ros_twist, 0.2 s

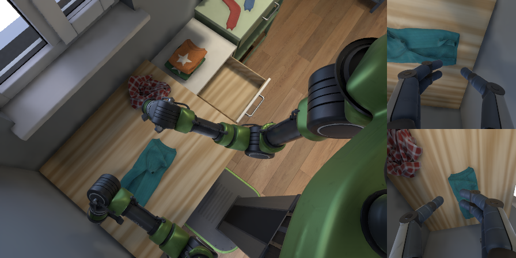R 487 -48 1022, 4 7 -100, -98 20 -3, 30, tips 0 -24 146, 12 23 147, -12 23 147. L 414 303 956, 0 0 -100, -7 100 0, 34, tips 0 26 146, 12 -25 147, -12 -25 146. Base. Camera 210 106 1918, 15 -24 -96, -79 -61 3

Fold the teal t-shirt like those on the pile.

right_twist: {linear: {x: 0.000, y: 0.000, z: 0.000}, angular: {x: 0.00, y: 0.00, z: 0.00}}
right_gripper: {position: 0.030}
right_thumb: {thumb_x: 0.000, thumb_y: 0.000, thumb_z: 0.000}
right_index: {index_x: 0.000, index_y: 0.000, index_z: 0.000}
right_middle: {middle_x: 0.000, middle_y: 0.000, middle_z: 0.000}
left_twist: {linear: {x: -0.001, y: 0.006, z: -0.054}, angular: {x: 0.00, y: 0.00, z: 0.00}}
left_gripper: {position: 0.034}
left_thumb: {thumb_x: 0.000, thumb_y: 0.000, thumb_z: 0.000}
left_index: {index_x: 0.000, index_y: 0.000, index_z: 0.000}
left_middle: {middle_x: 0.000, middle_y: 0.000, middle_z: 0.000}
cmd_vel: {linear: {x: 0.000, y: 0.000}, angular: {z: 0.00}}
